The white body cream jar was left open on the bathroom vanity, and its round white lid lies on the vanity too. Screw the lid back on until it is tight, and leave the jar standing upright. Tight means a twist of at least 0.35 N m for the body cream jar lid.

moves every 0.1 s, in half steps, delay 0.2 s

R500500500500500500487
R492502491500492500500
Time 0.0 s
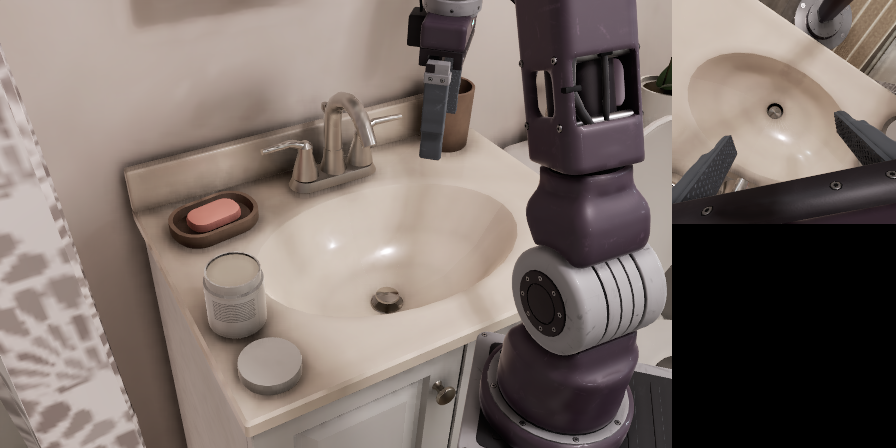C536 R532604435500600500472500404110e535512378

R480504477500478500500
R456508457500454500500
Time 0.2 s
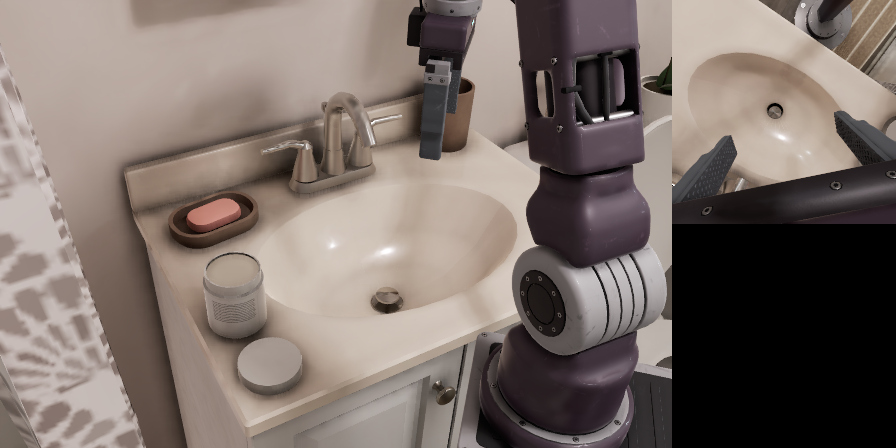C536 R532604435500600500473500404110e535512378

R432514433500430500500
R418520416500414500500
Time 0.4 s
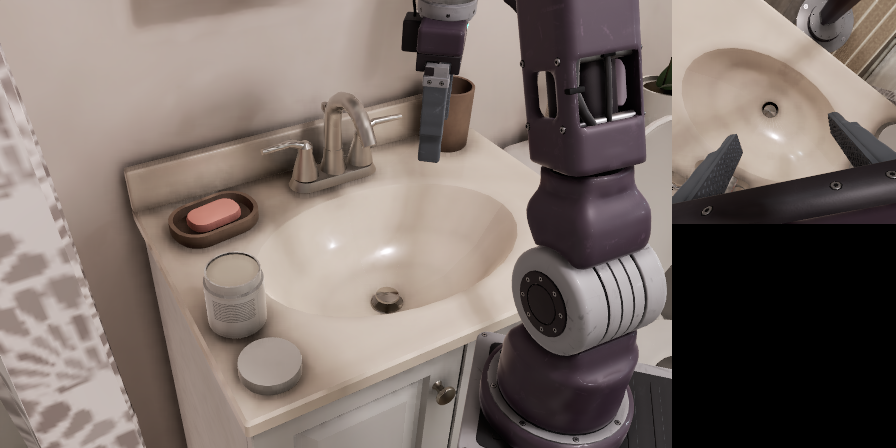C536 R529605432500600500482500402097e535511377

R414522414500410500500
R413526412498408501500
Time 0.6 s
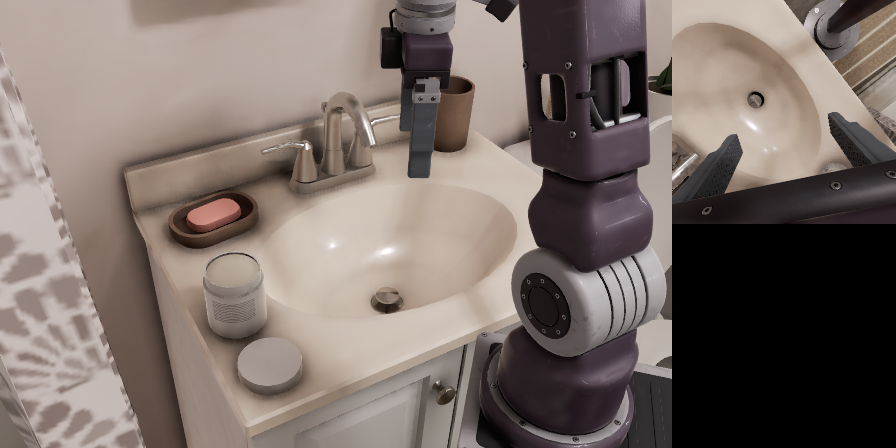C536 R521606424500600500509500400097e535510373

R413530412498408501500
R414534414498408501500
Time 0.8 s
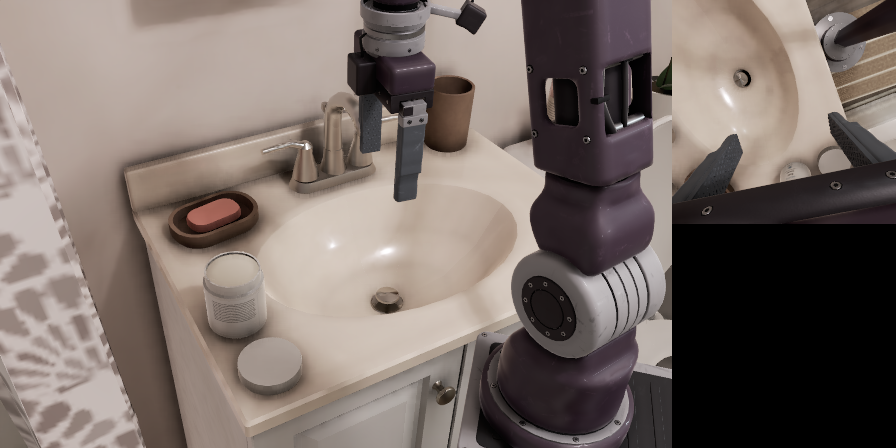C536 R513609416501600501540500408097e535509368

R415540415498408501500
R418548416498408501500
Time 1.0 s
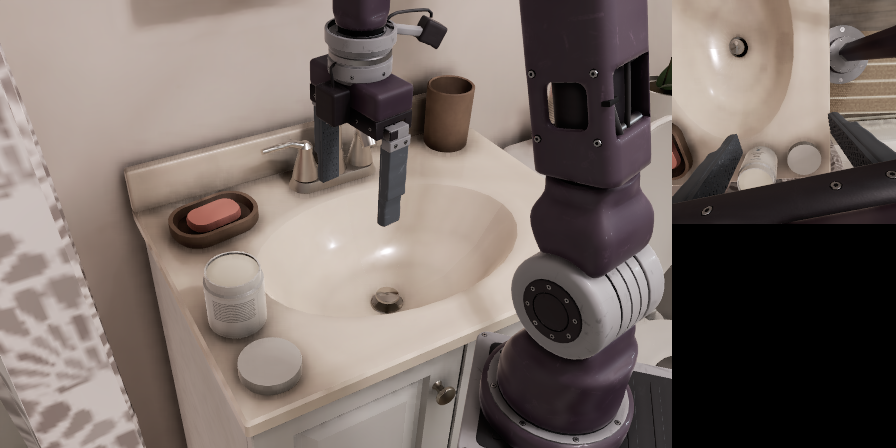C536 R504612407501600501567500426097e533508366

R419554418497408502500
R426562425497412502500
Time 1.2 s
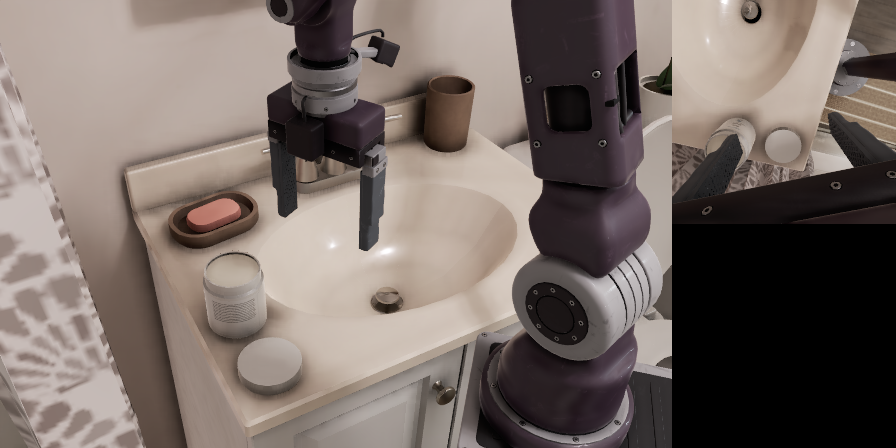C536 R496616399501600501587500451097e530509365

R436566436499418503500
R452558450499434503500
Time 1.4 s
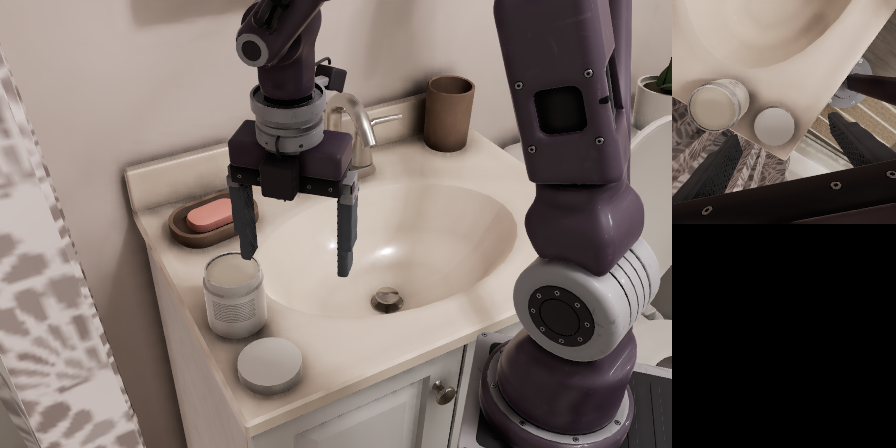C536 R488622390501600500598499481097e525510366

R468544466499454503500
R484526484499476503500
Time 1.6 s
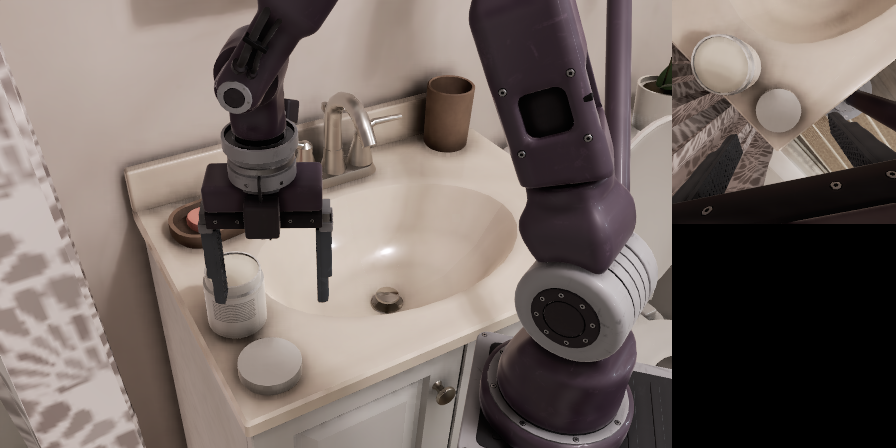C536 R482629384501600501600499509097e519513367

R492510495
hold
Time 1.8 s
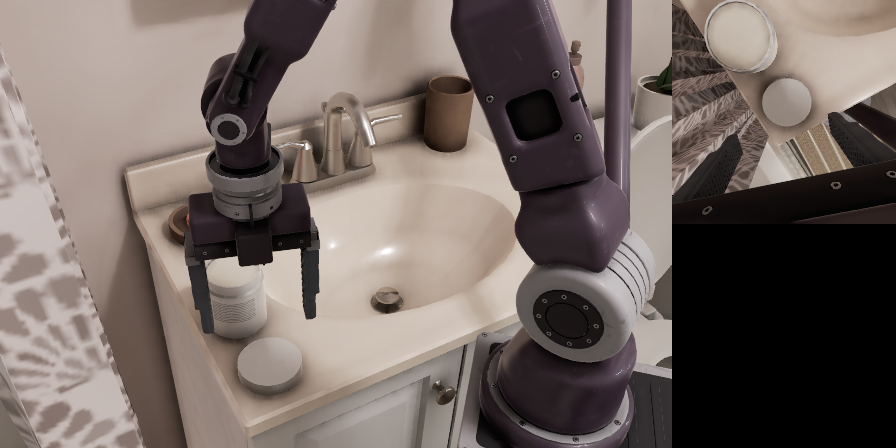C536 R479633381501600501597499523097e514515368

R498500501498500501500
R500500500
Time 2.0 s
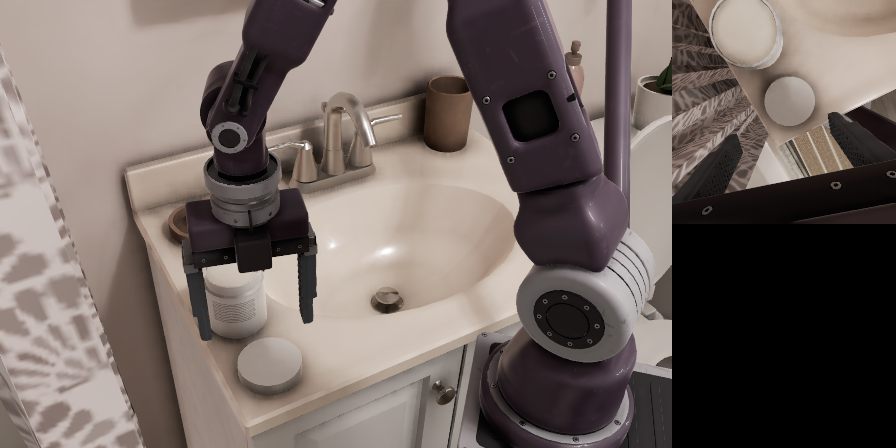C536 R479633381500600501597500524097e513515368

hold
R502504503
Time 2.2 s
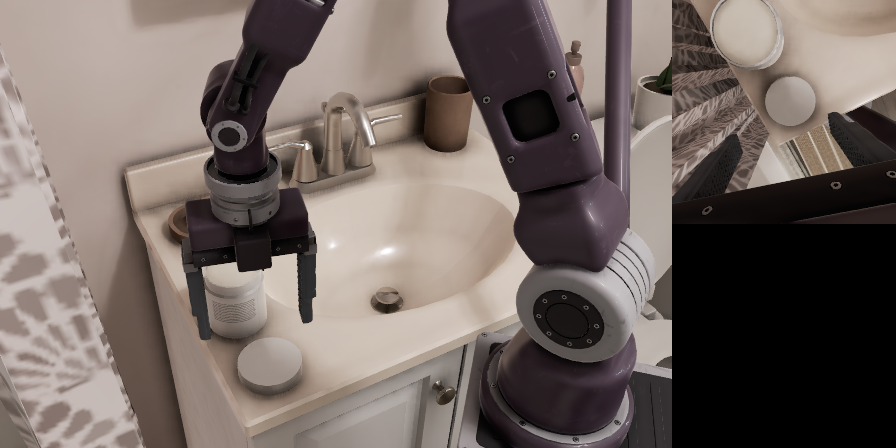C536 R479633381500600500597500525097e513515368

R505516516
R511534526
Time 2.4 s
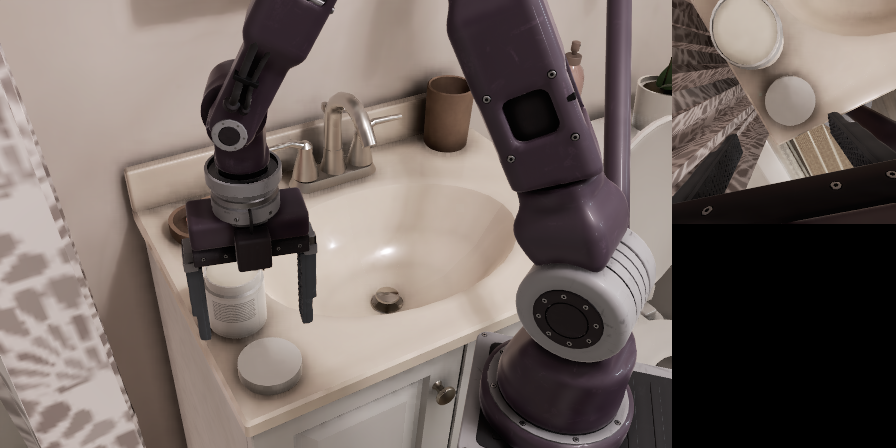C536 R479633381500600500597500525097e514515368

R510560524
R507580517
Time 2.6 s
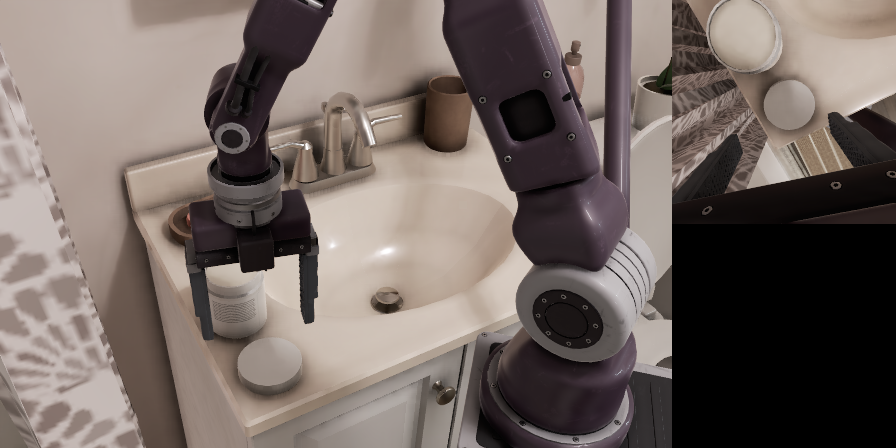C536 R480635383500600500597500525097e513516369

R504582507
R501568502
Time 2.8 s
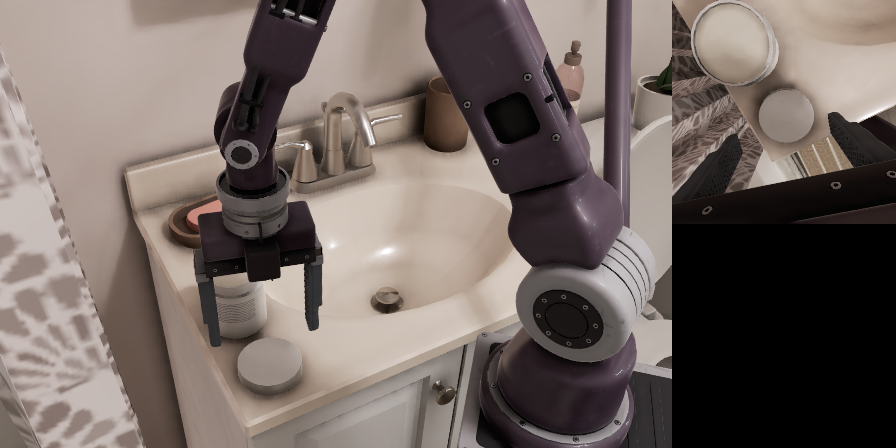C536 R481642385500600499597500525097e509519372

R500546500
R500528500
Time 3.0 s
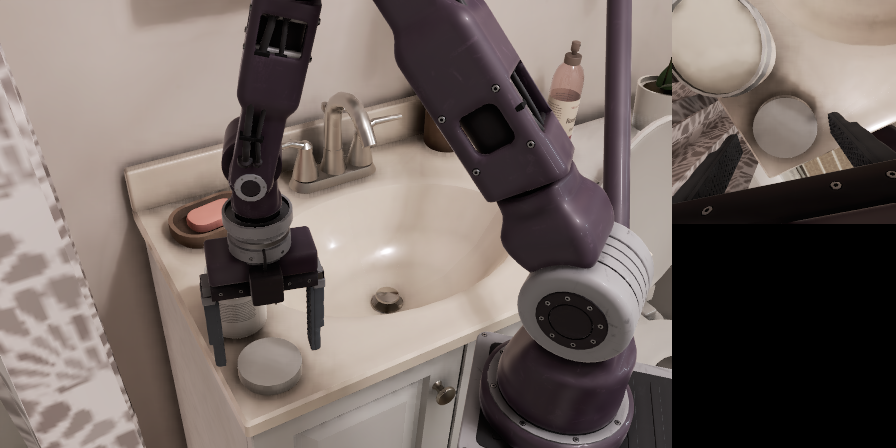C536 R481650386500600499597500525097e502524374

R501512502
hold
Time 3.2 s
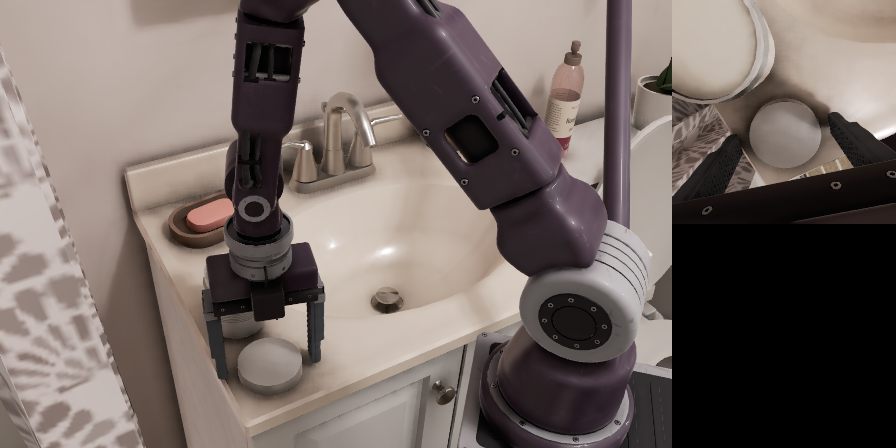C536 R481655386500600500597500524097e497528373

hold
R500500500500500500460
